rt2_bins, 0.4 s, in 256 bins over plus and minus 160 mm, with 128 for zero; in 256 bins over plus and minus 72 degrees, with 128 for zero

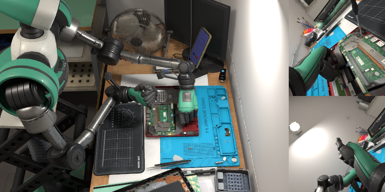R 473 -10 214, 91 21 35, 16 -97 16, 0, tips 54 100 77, 23 47 57, 5 45 53, -12 42 46, -28 40 44. L 555 -10 10, 0 1 -100, 6 100 1, 1, tips 18 -35 106, 18 -59 108, 7 -43 74, -10 -40 65, -21 -39 59. Base. Camera 439 -1183 1246, -2 73 -68, 100 -3 -6

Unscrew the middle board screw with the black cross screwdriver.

0 125 133 128 128 128 143 255 128 128 128 128 128 128 128 128 128 128 128 128 128 128 128 128 128 128 128 128 128 248 128 128 128 128 128 128 128 128 128 128 128 128 128 128 128 128 128 128
